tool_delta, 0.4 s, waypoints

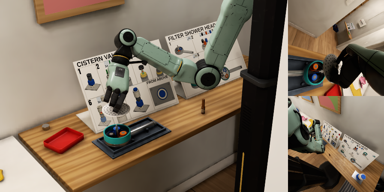R -140 749 1337, -34 94 -6, 8 -4 -100, 8, tips 22 36 128, 24 73 131, 8 54 76, -13 52 67. Base. Camera 908, -2 46 89, 100 4 0

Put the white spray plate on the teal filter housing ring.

R515498540500500500492t500507497i502490495m500500500r500500500 B500500500
